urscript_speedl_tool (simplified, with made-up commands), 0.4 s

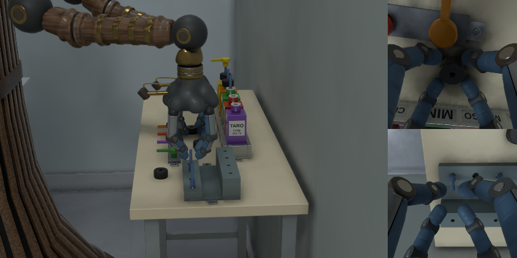R -13 531 1337, 0 100 0, 68 0 73, 30, tips 0 -24 179, 25 0 179, 0 25 179, -25 0 179. L -16 636 1796, 0 100 0, -82 0 58, 43, tips 0 31 179, 33 0 179, -1 -32 179, -31 0 179. Base. Camera 656, 0 34 94, 100 1 0

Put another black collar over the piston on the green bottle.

right: speedl(in_tool([0.000, 0.000, 0.000, 0.00, 0.00, 0.00]), a=5)
right: rq_move(216)
right: set_thumb([0.000, 0.000, 0.000])
right: set_index([0.000, 0.000, 0.000])
right: set_middle([0.000, 0.000, 0.000])
right: set_ring([0.000, 0.000, 0.000])
left: speedl(in_tool([0.000, 0.000, 0.000, 0.00, 0.00, 0.00]), a=5)
left: rq_move(231)
left: set_thumb([0.000, -0.016, 0.000])
left: set_index([-0.017, 0.000, 0.000])
left: set_middle([0.001, 0.018, 0.000])
left: set_ring([0.017, 0.000, 0.000])
set_base([0.000, 0.000, 0.000])
